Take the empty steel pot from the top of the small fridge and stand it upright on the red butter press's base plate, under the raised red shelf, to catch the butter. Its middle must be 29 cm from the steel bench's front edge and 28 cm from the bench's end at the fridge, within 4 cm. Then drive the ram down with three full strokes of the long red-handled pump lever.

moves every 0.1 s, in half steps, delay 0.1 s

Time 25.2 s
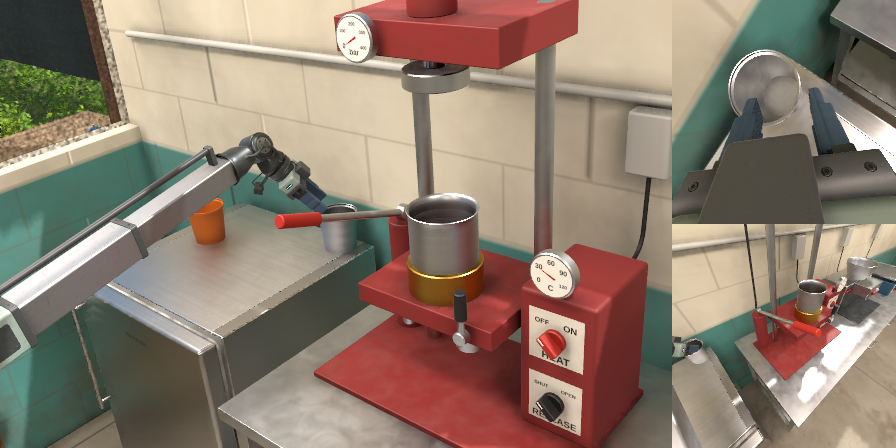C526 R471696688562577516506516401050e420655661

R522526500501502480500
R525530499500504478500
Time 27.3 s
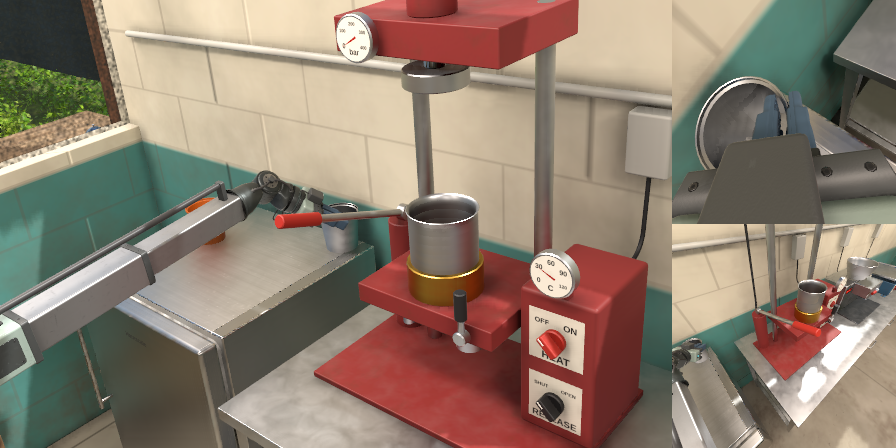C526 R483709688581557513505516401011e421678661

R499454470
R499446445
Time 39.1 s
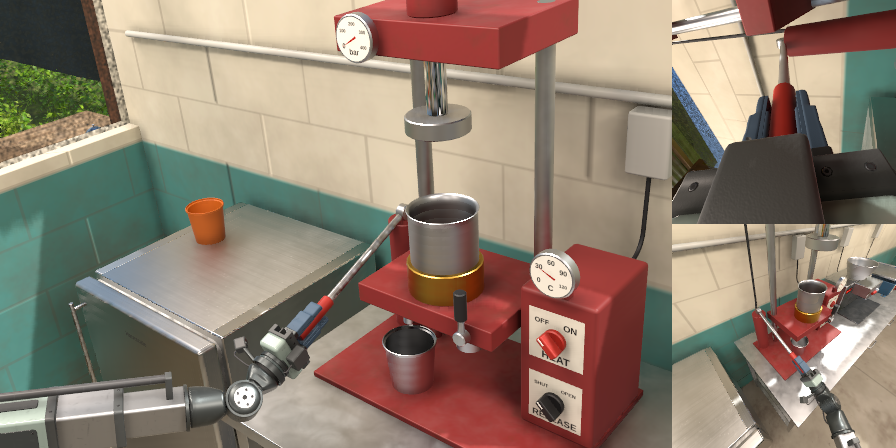C526 R472697568564466569523594525025e411712521

R489436490480500517500
R489424490478500520500
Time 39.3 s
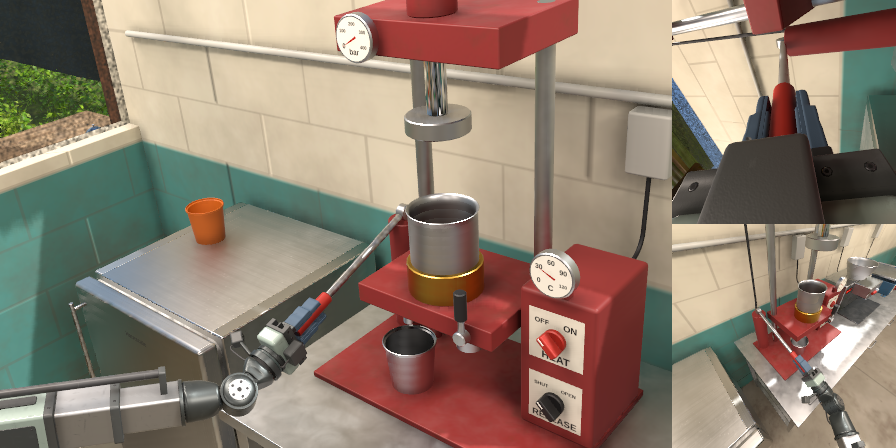C526 R471692567565474571518596520025e409702519

R492422494478500520500
R495422497476500519500
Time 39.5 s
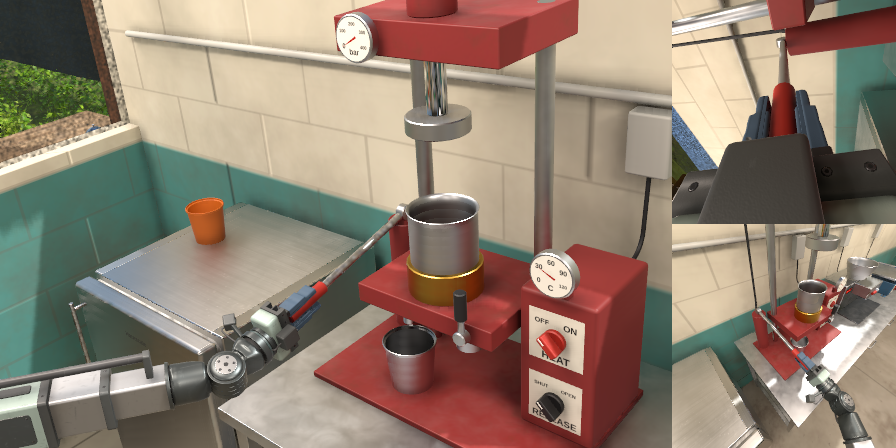C526 R470684565567485573510599511025e407689517

R497422501476500519500
R502416505476500521500
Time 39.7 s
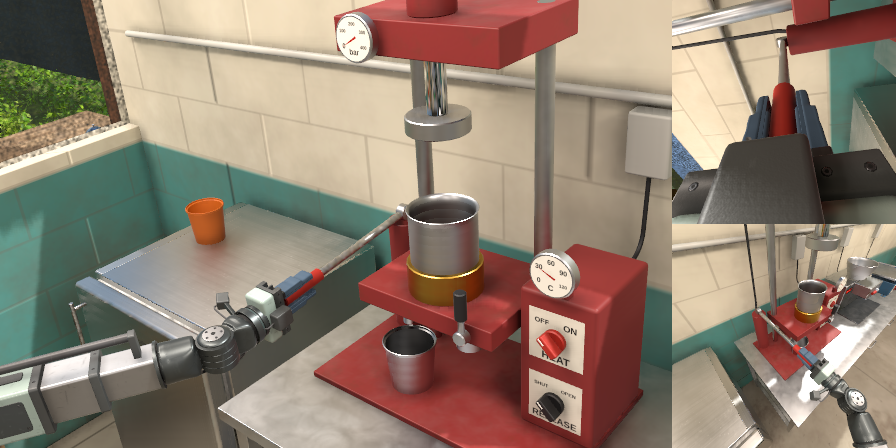C526 R469675565567496574503600503025e406677516

R506412510475502523500
R510412512475502523500
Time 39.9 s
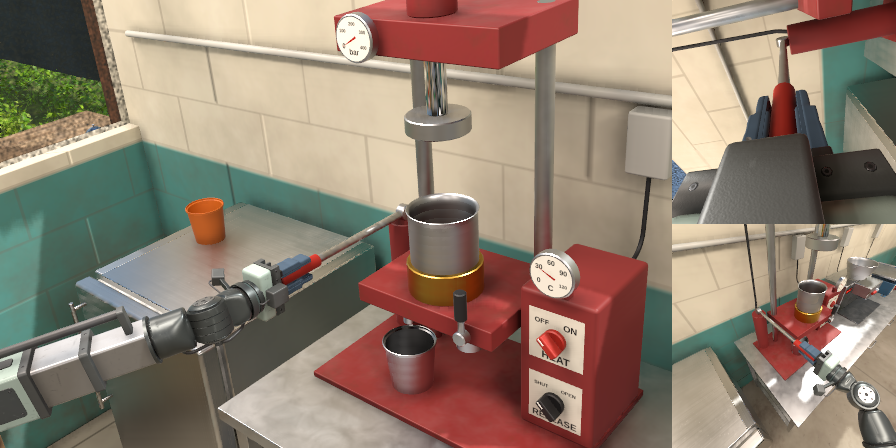C526 R469668565567506574496600496025e407670517

R512418515475500523500
R512432515479500519500
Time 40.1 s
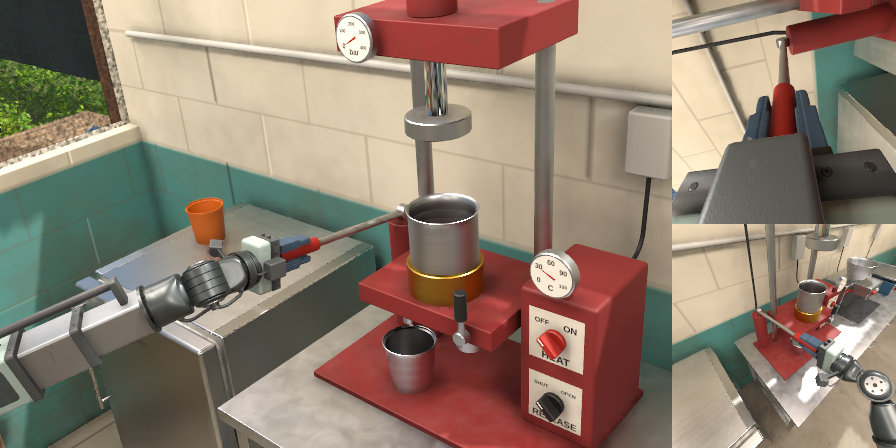C526 R470657566566522572485598484025e410648519

R510458512487500511500
R505482507
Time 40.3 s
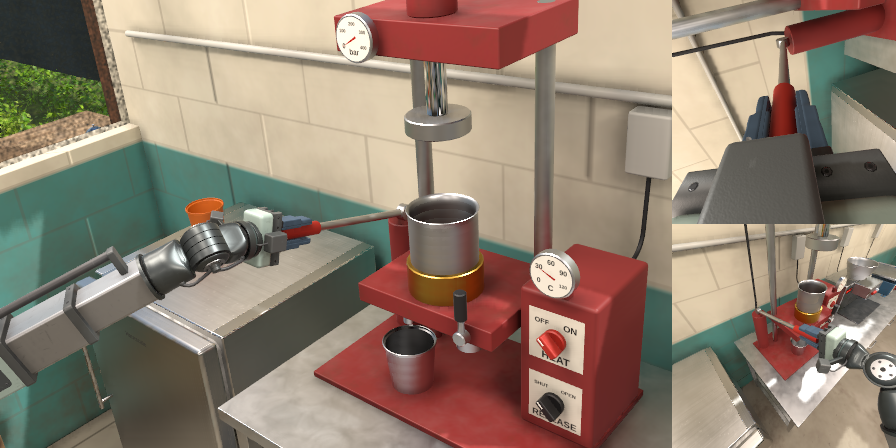C526 R472650567565531570479595477025e412640521

R499506502503500499500
R495530497509500491500
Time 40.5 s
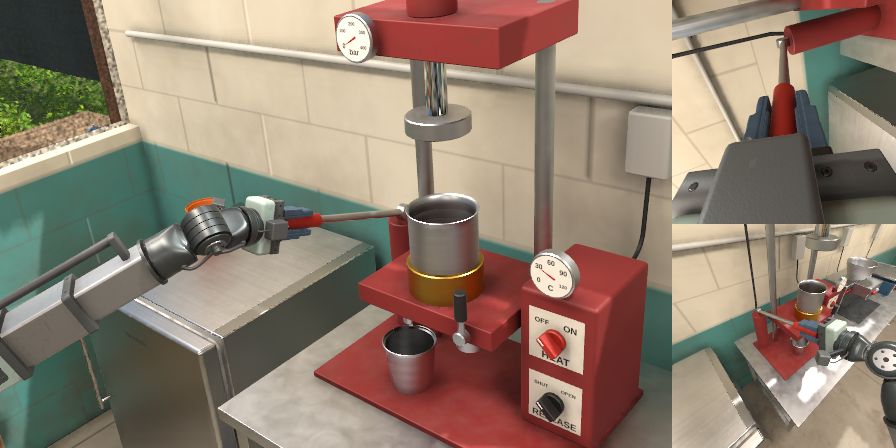C526 R472649567564533569478594476025e412639521

R490558493517500484500
R488582492524500479500
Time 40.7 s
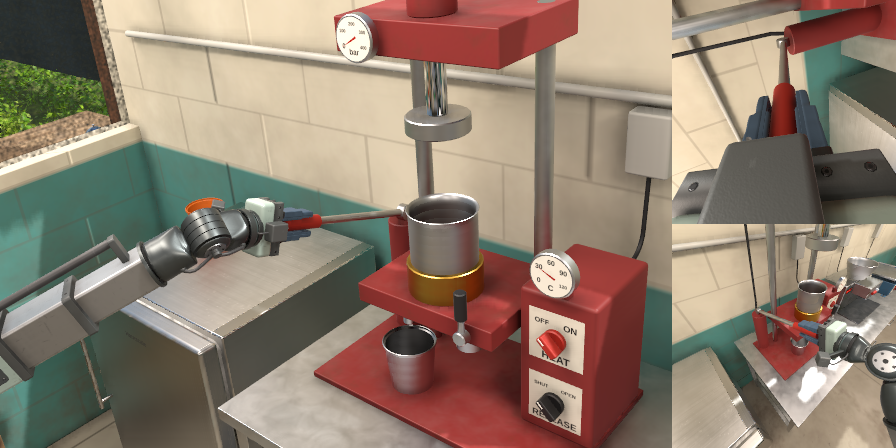C526 R471652567565528571481596479025e410647520

R490596493529500474500
R493600496530500473500
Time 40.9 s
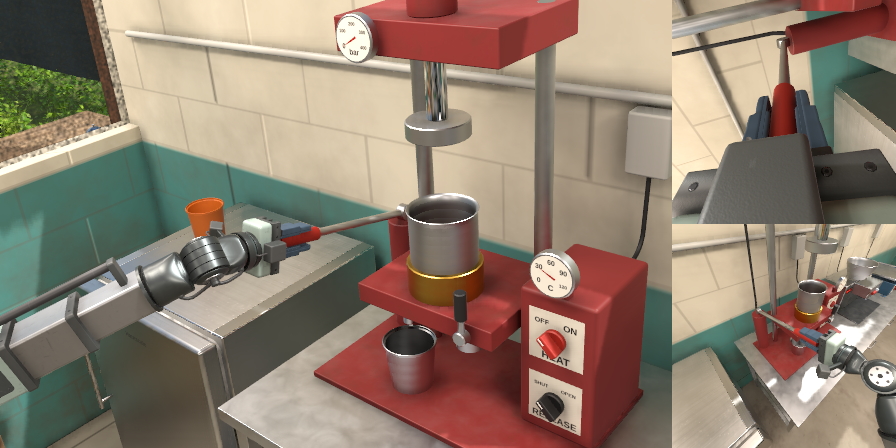C526 R470658566566520572486598485025e409653518

R497598501529500474500
R502590505525500477500
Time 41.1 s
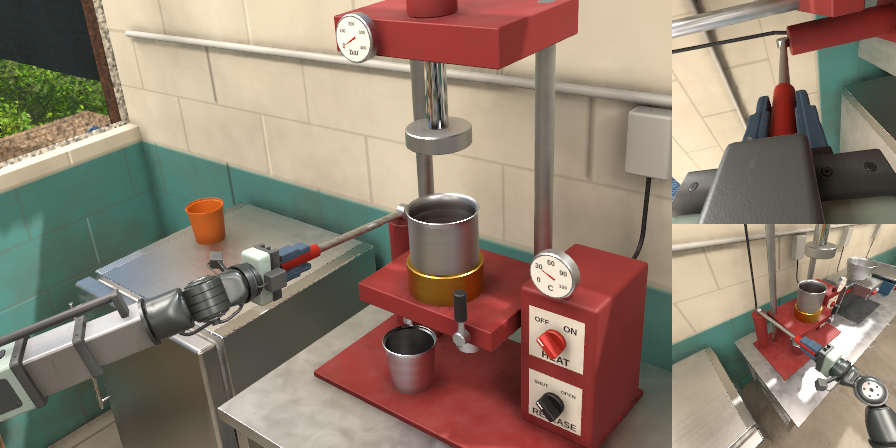C526 R469670564568504573498600497025e406675516

R506588510525500477500
R509588514525500477500
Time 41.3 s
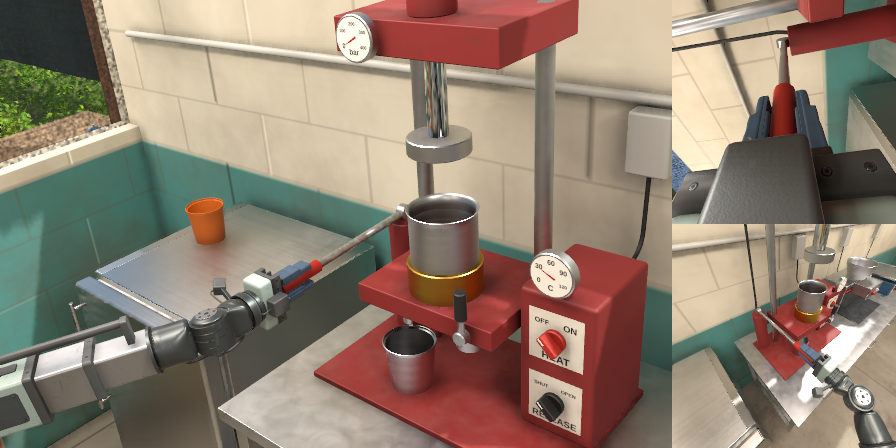C526 R469678565568492573506600506025e407688517

R511586517525500477500
R514582521525500477500
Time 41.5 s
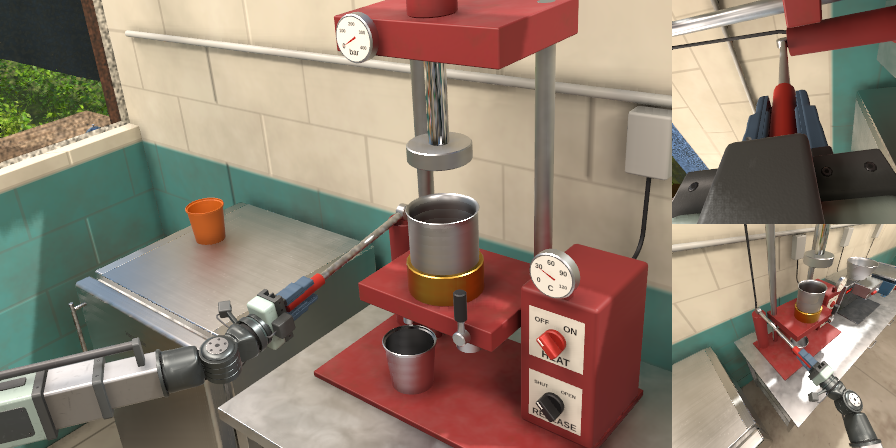C526 R470687565567480572513598515025e408701519

R515568519521500481500
R512548515515500485500
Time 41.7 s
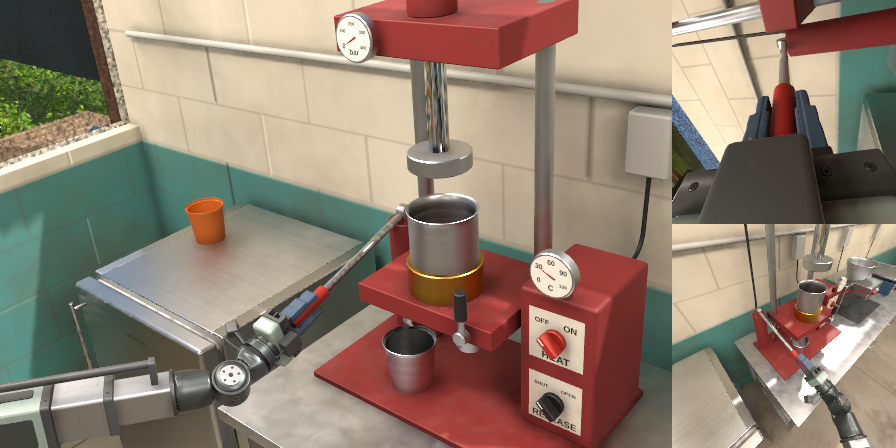C526 R471693566565472570519596521025e410706520

R508528511509500491500
hold
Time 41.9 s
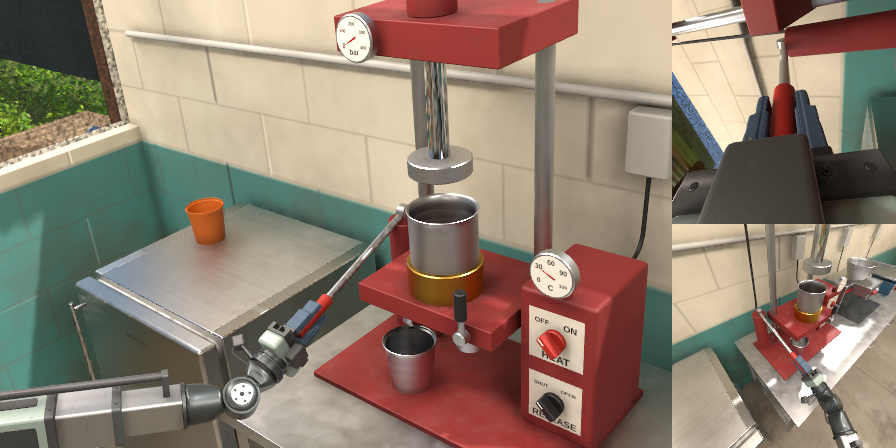C526 R472698568564465569524594526025e412715522

hold
R503508506502500496500
R500500504500500500500
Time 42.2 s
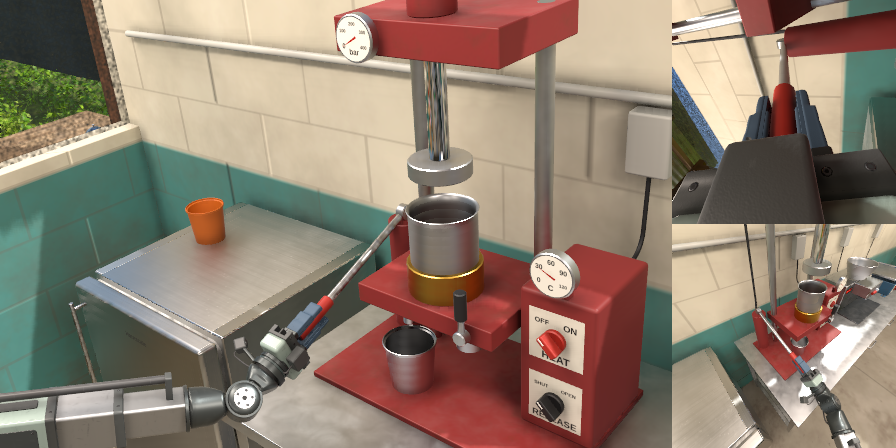C526 R472698568564465569524594526025e412715522

R497486501496500503500
R491460495487500511500
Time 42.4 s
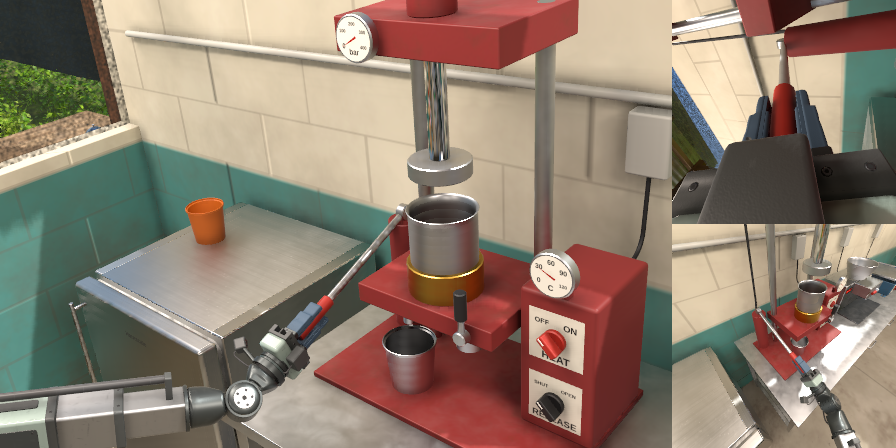C526 R472698568564466569523594526025e412714522

R488438492481500515500
R489426494477500518500
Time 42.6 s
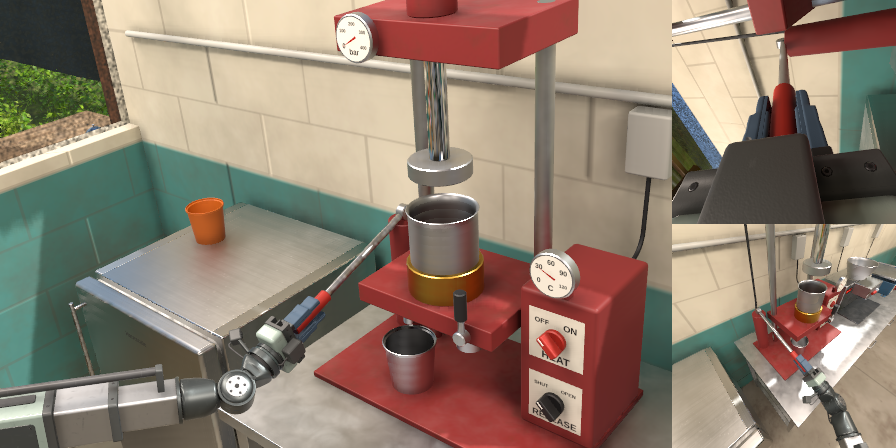C526 R471690566566476571516597518025e409703519

R491424495478500520500
R494422499478500520500
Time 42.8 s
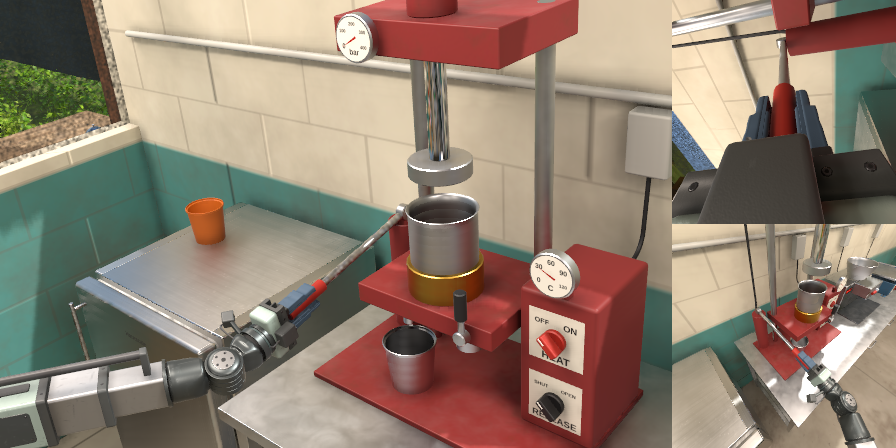C526 R470684565567484573511599512025e408697518

R498420504478500520500
R501418507476500521500
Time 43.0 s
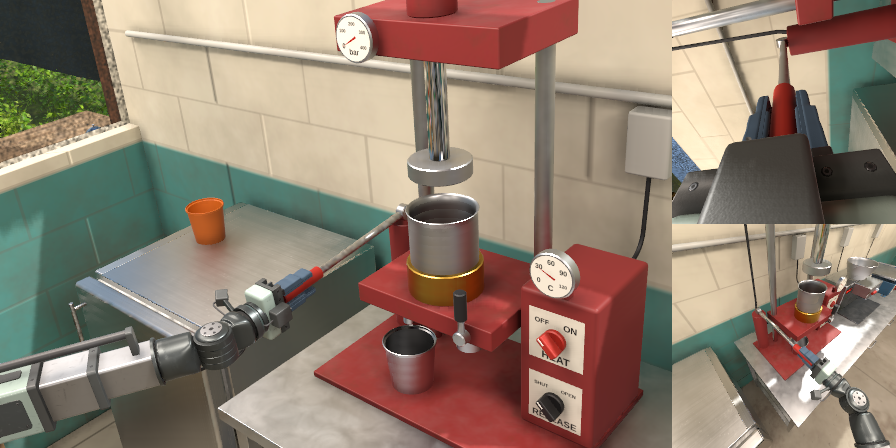C526 R469676564568495574503600504025e406684517

R505412512475500523500
R509410514474500525500
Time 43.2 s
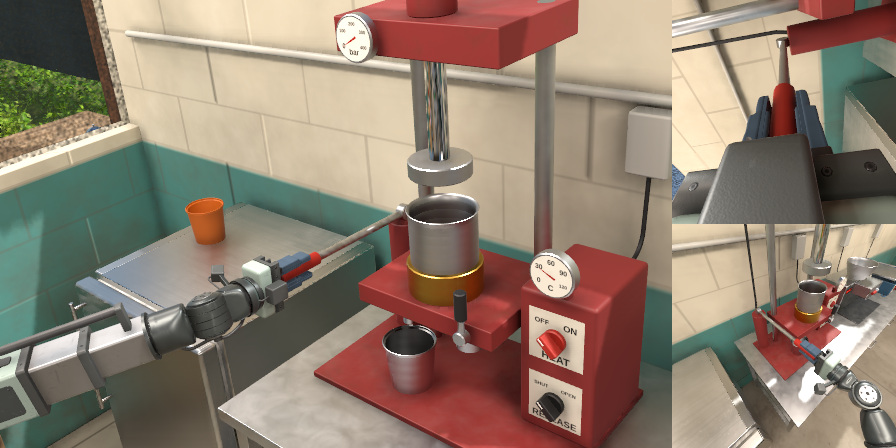C526 R469665565567511573492599492025e407663517

R511416517476500521500
R513430518479500519500
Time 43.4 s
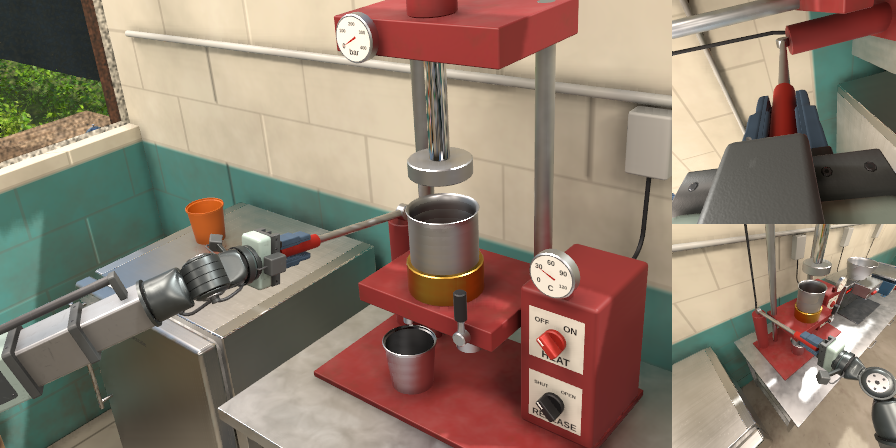C526 R470656566566523572484597483025e410650519

R511450514485502512500
R506476510493502505500
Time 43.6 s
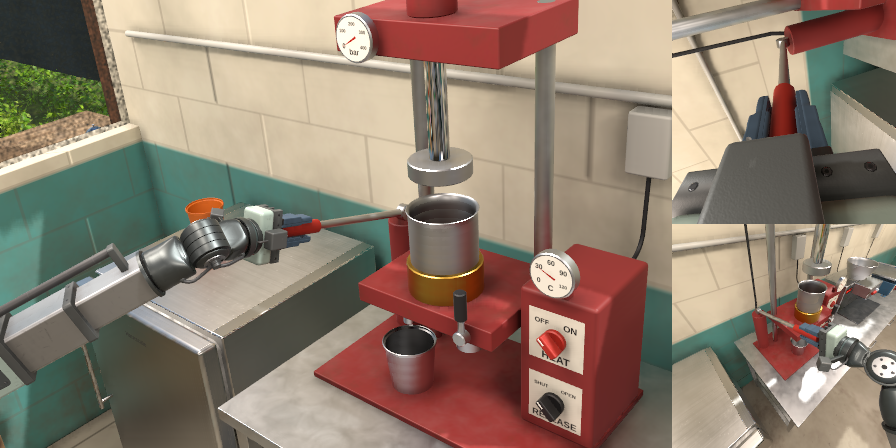C526 R472649567564532570478595477025e412640521

R500504504501500498500
R496526500508500493500
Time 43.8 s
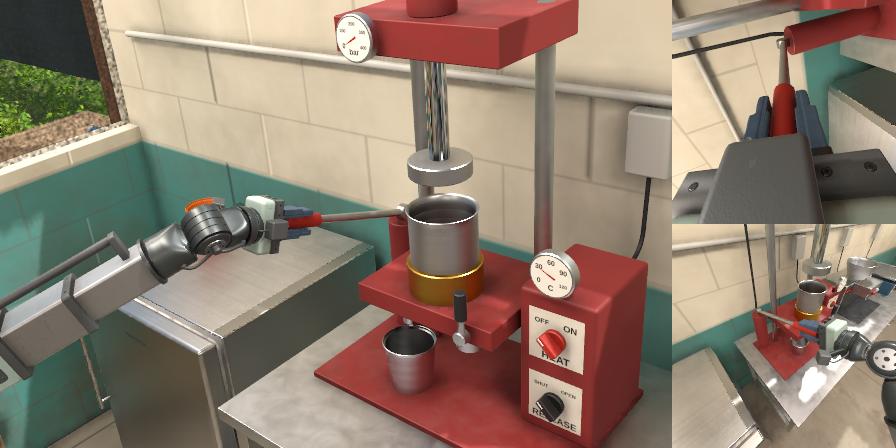C526 R472649567564533569478594476025e413639521

R489556494517500484500
R488578494523500478500
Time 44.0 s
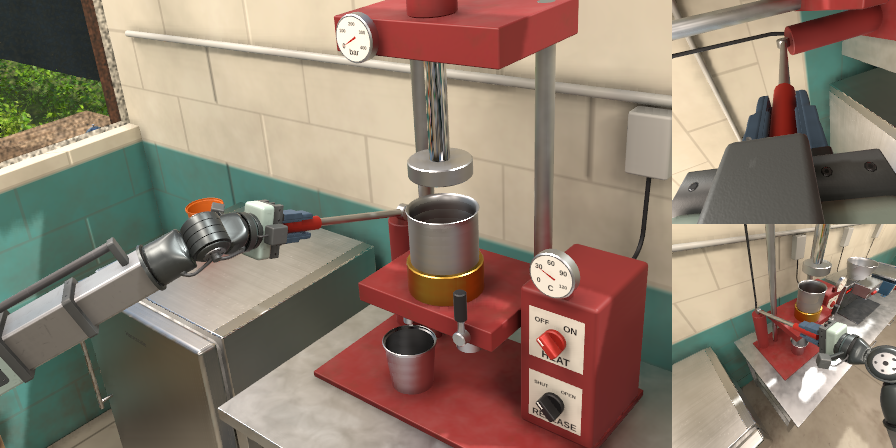C526 R471653566565527571482596480025e411646520

R489594494527500474500
R492598498529500474500
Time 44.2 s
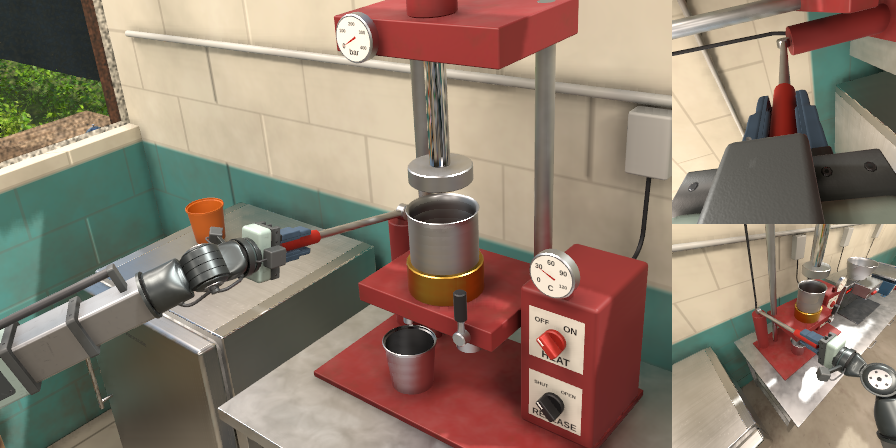C526 R470662565567515573490599489025e408659517

R496598503529500474500
R501592507526500475500
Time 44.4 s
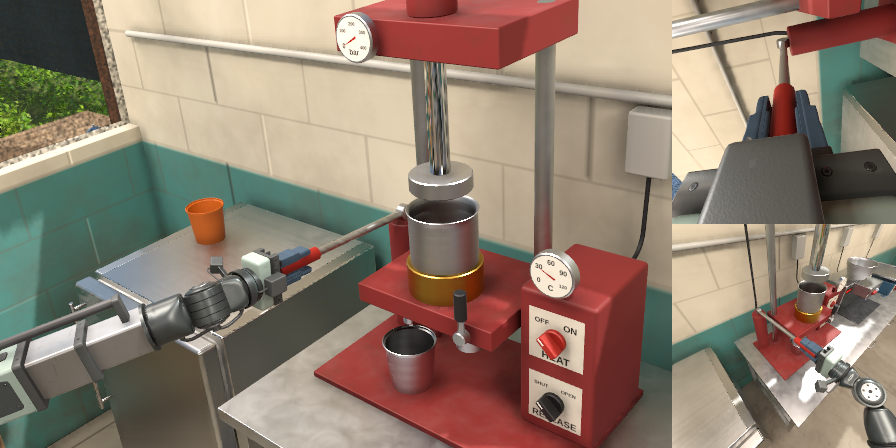C526 R469671564568502573499600499025e406674516

R505590512526500475500
R508588515526500475500
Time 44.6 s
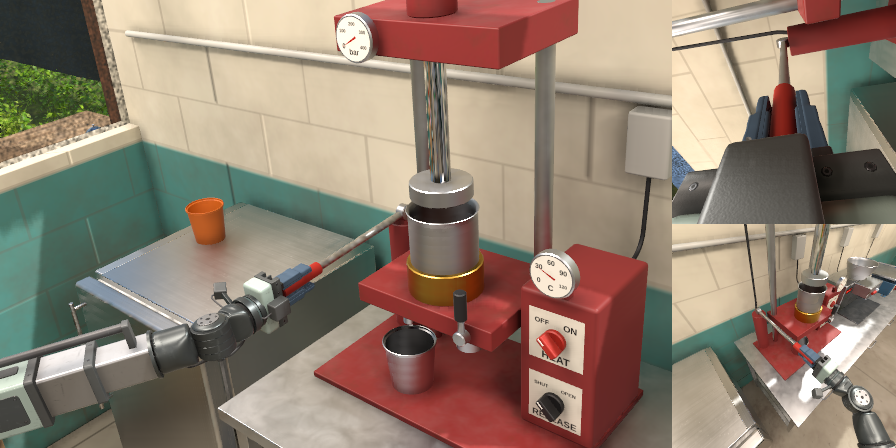C526 R469680564567490573507599508025e406687517

R510586519525500477500
R514584521525500477500
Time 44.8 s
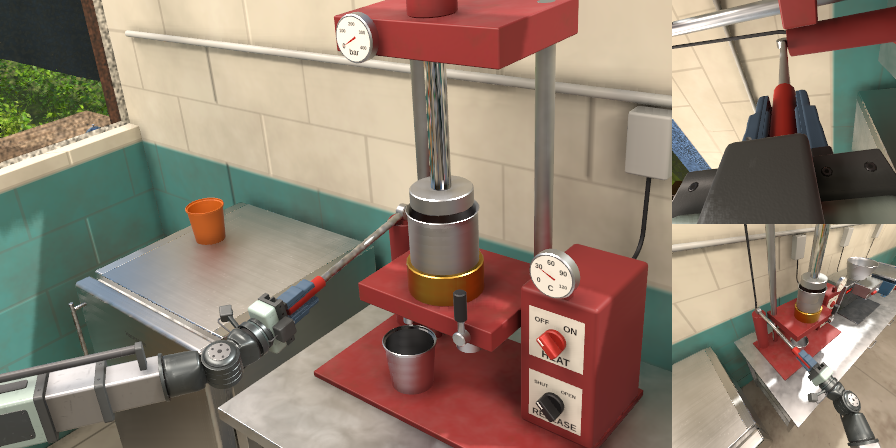C526 R470688565566478572515598516025e408699518

R516574522522500480500
R513552518516500486500
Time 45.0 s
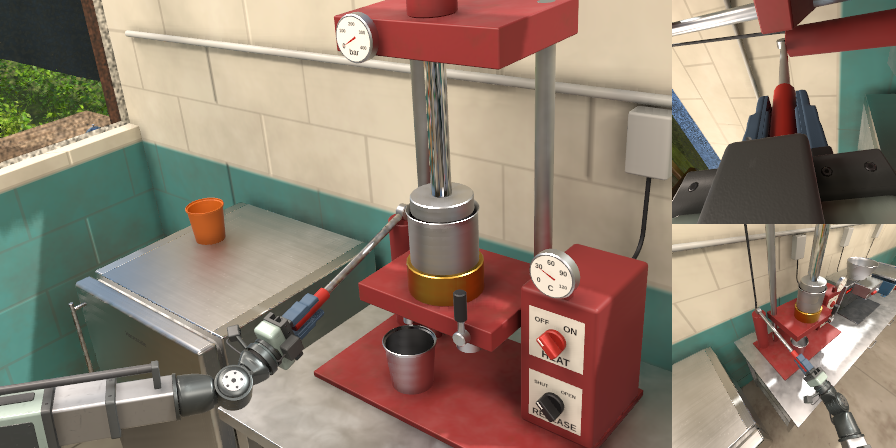C526 R471694567565470570520596522025e409706519

hold
R501502507501500498500
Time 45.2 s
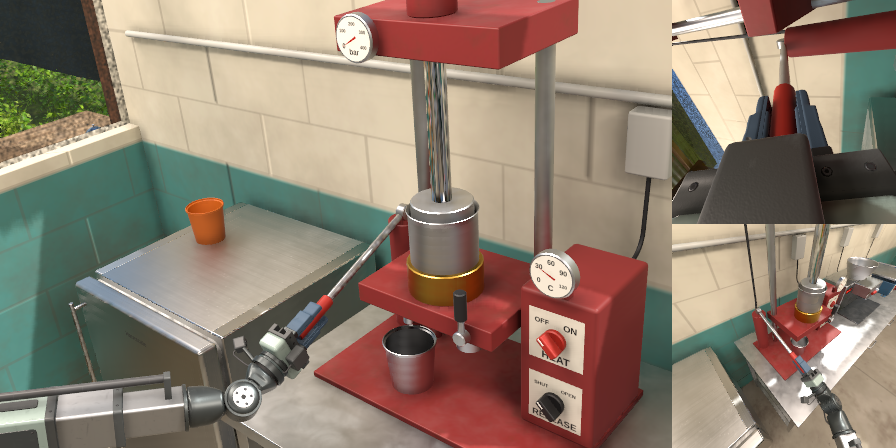C526 R472698568564465569524594526025e412715522

R496478500493500505500
R489450494485500512500
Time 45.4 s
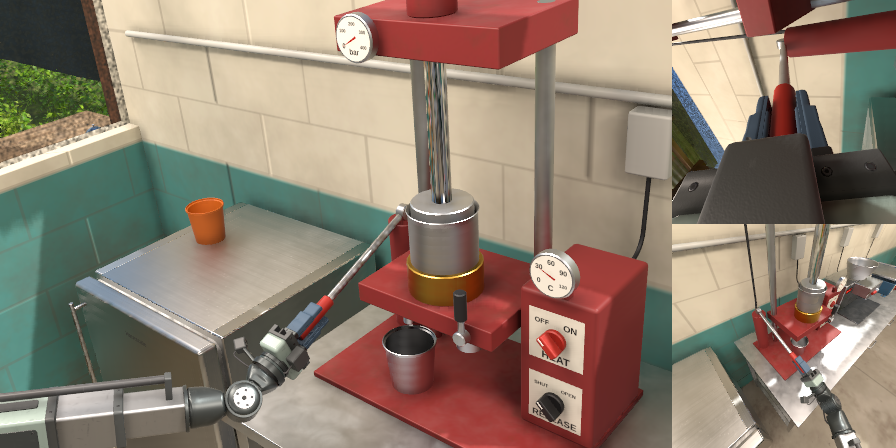C526 R472696567564468569522595524025e411712521

R488432494479500519500
R488424496476500519500
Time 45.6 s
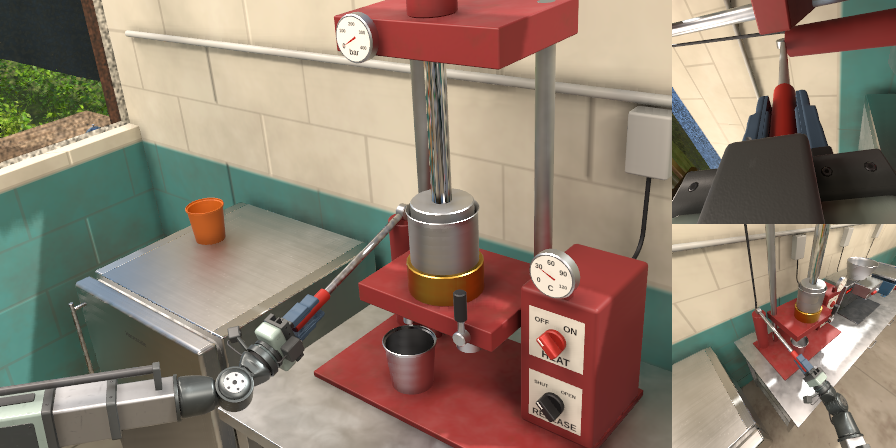C526 R471691566566475571517597519025e410707520

R492422498476500519500
R495422502478500520500
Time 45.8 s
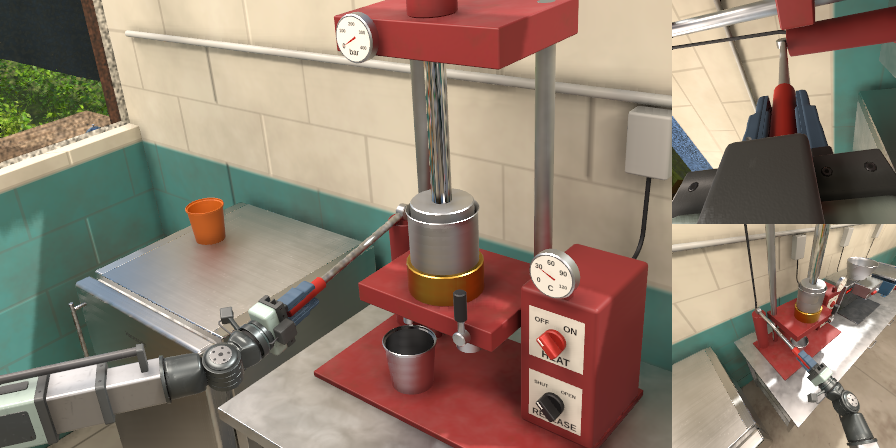C526 R469681564567489573507599508025e407688517

R497422505478500520500
R502416510476500521500
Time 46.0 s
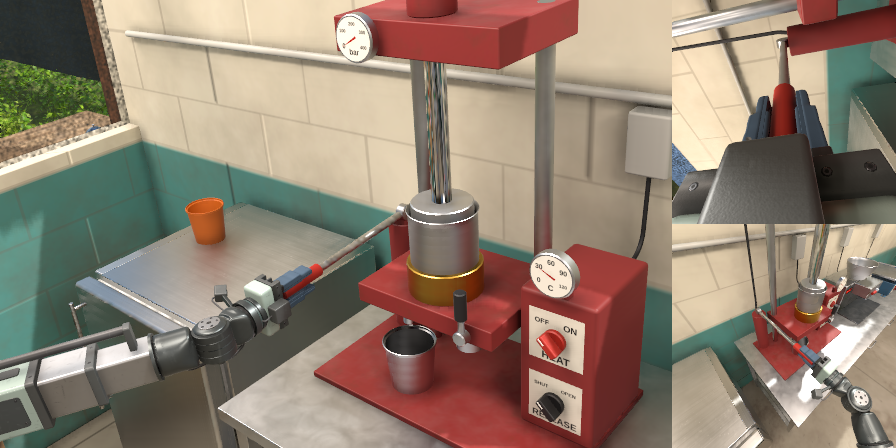C526 R469673564568500574500600500025e406676516

R506408514474500525500
R510412516475500523500
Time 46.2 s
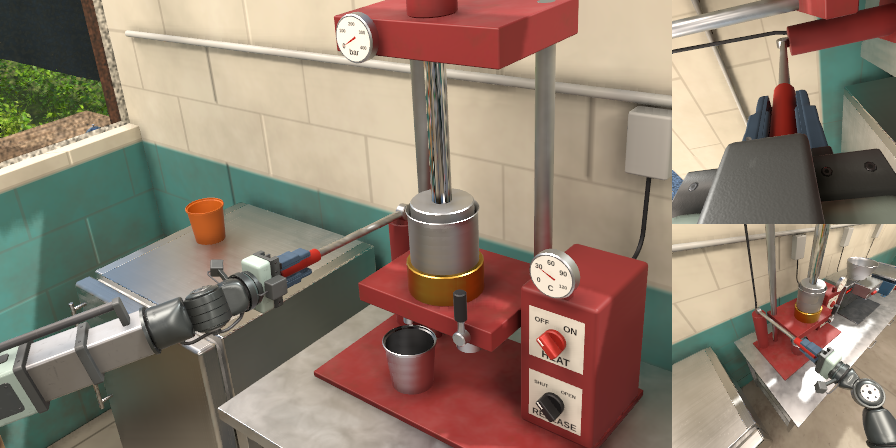C526 R470663565567514573490599490025e407660517

R512422520477500522513
R513438518480500517500
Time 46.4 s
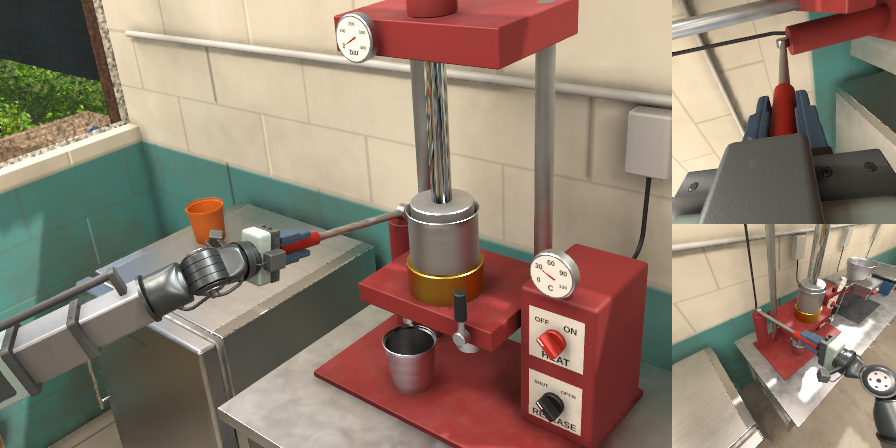C526 R471654566565526571482597481025e410647519

R509460514487500511500
R506482510
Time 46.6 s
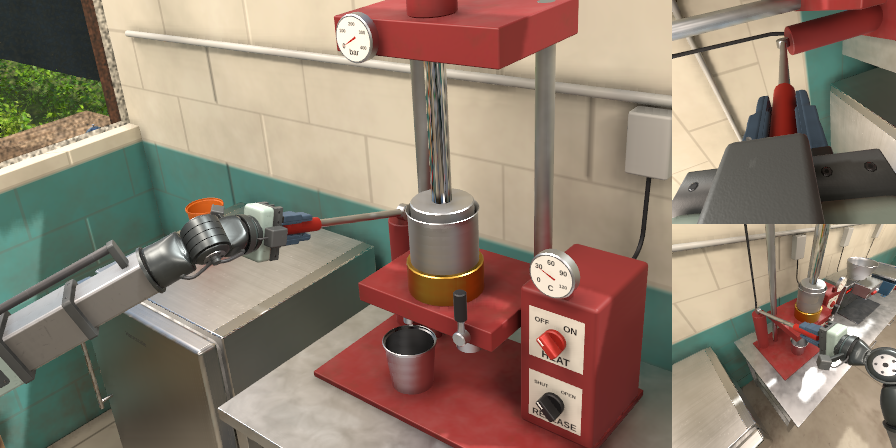C526 R472649567564533570478595476028e412639521

R503494506
hold
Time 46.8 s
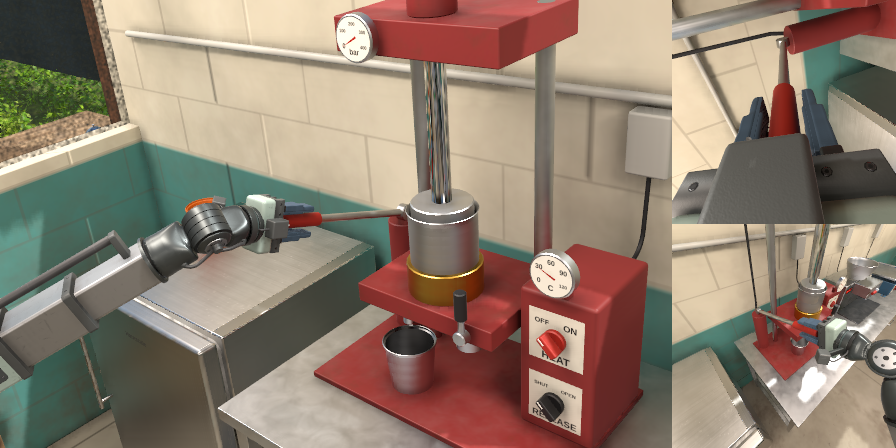C526 R472649568564533569477594476038e413638522

hold
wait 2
R494496495500500500540
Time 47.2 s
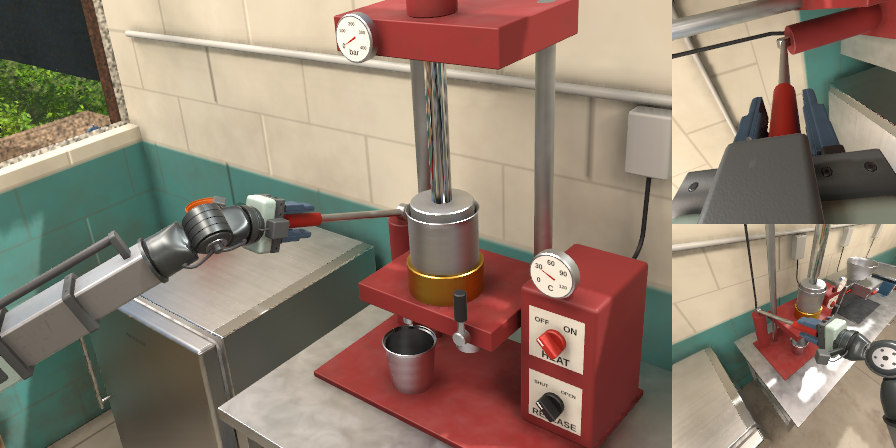C526 R472648568564533569477594476038e413638522

R487494486500500500540
R475488474500500500540
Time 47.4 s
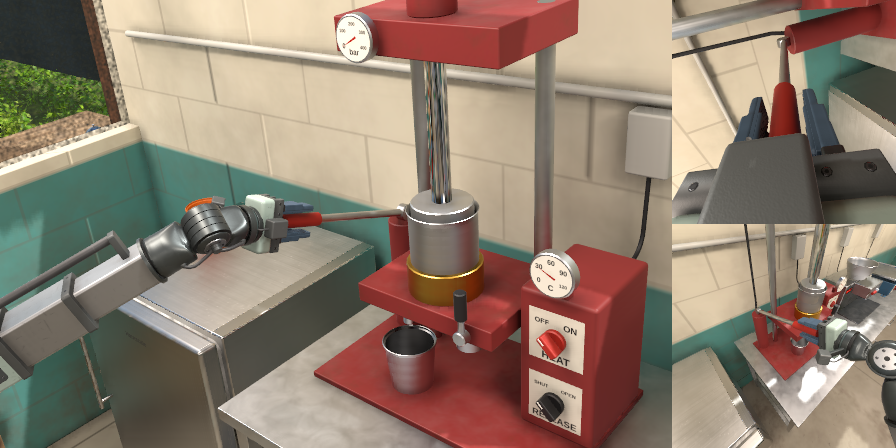C526 R471648566564533569477594476038e412638521

R463482463500500500540
R450474449500500500540
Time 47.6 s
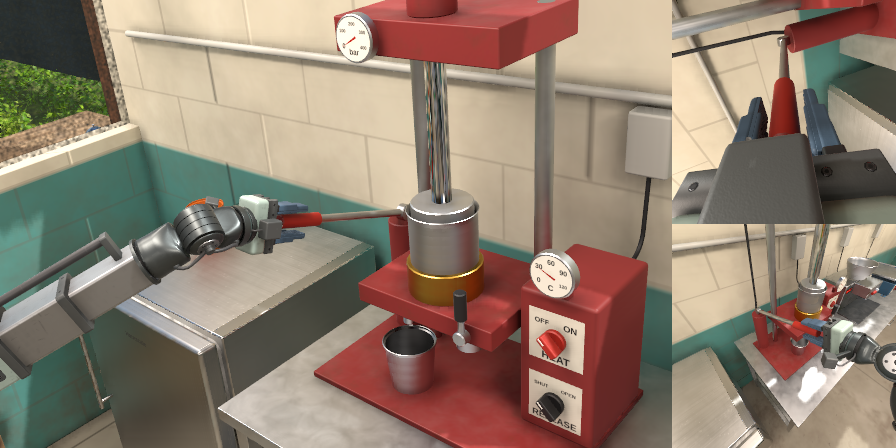C526 R468647564564533569477594476044e410637519

R445470440500500500540
R450474445500500500536
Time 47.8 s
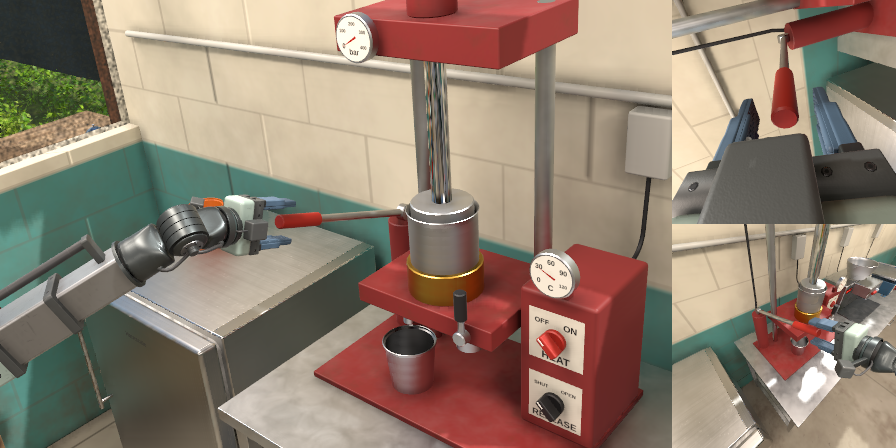C526 R462643557564533569477594476067e402634512

R457478453
R471486469
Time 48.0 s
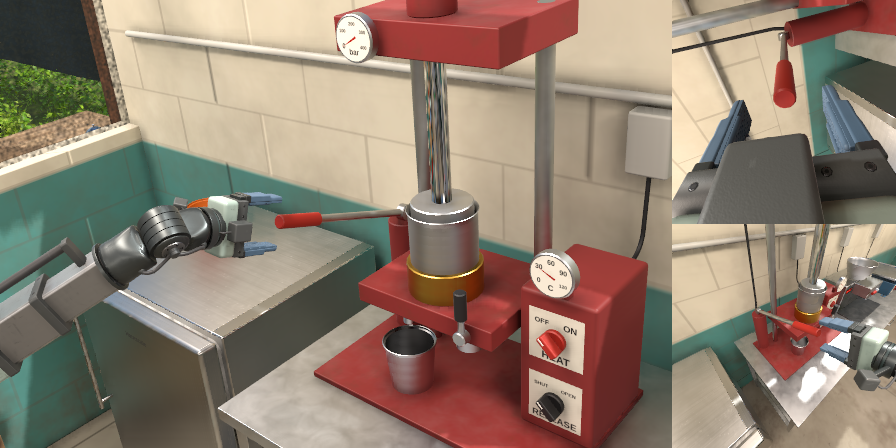C526 R458641552564533569477594476080e400633509

R482490482
R493494492
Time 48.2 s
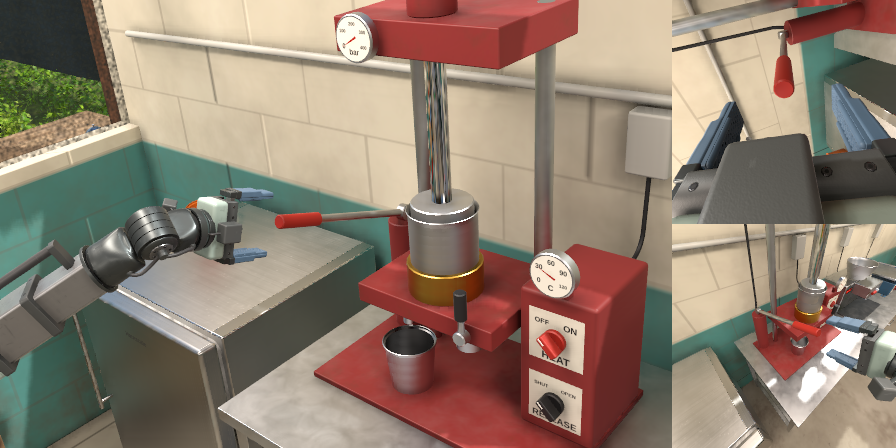C526 R455640550564533569477594476094e397632506

R497498496
hold
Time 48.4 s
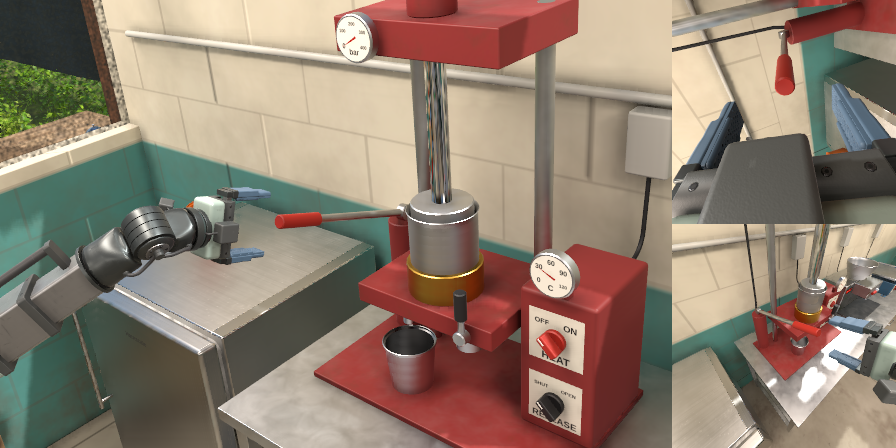C526 R454639549564533569477594476094e396631505

hold
hold
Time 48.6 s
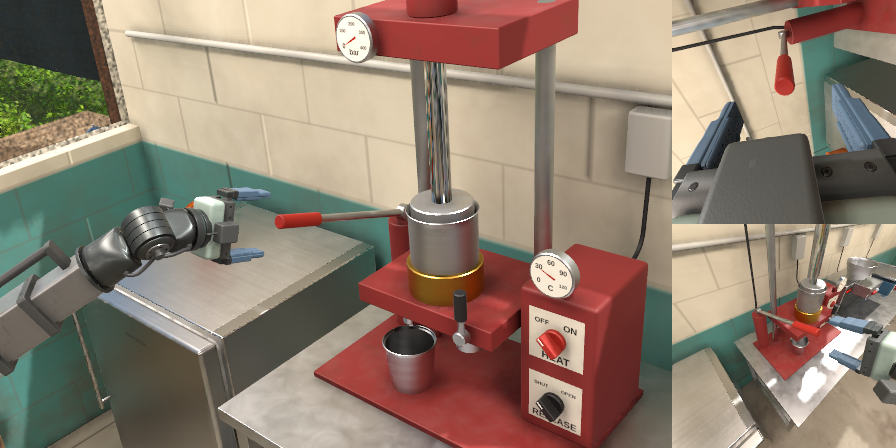C526 R454639549564533569477594476094e396632505

hold
hold
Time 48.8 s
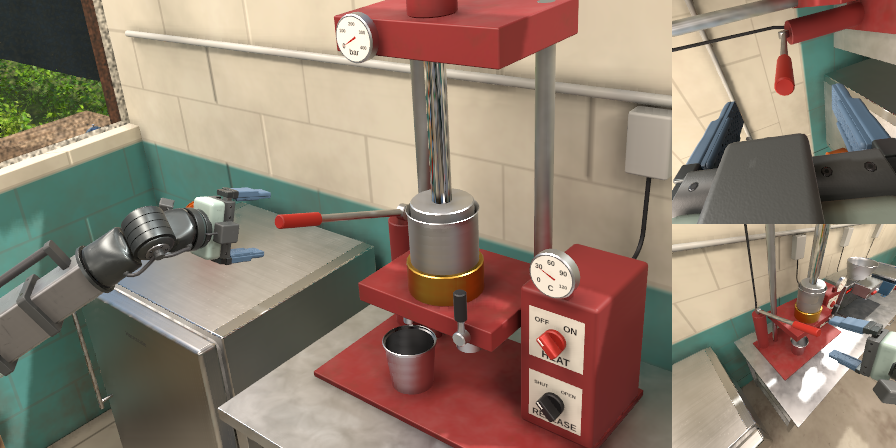C526 R454639549564533569477594476094e396632505

hold
hold
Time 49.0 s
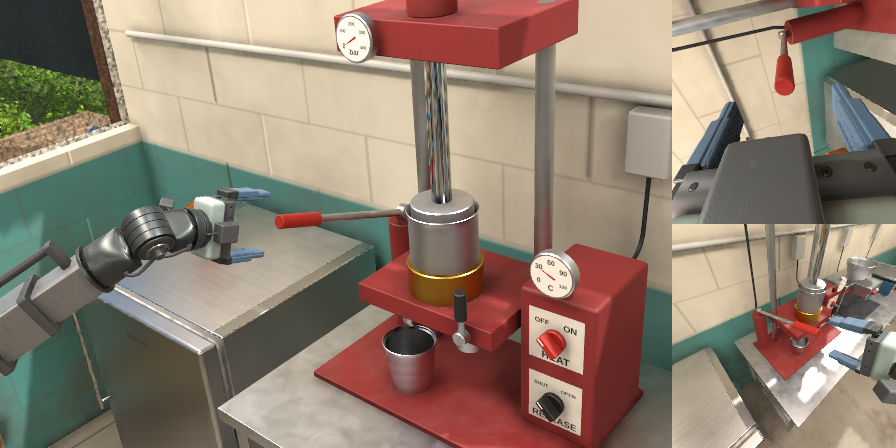C526 R454639549564533569477594476094e396632505

done
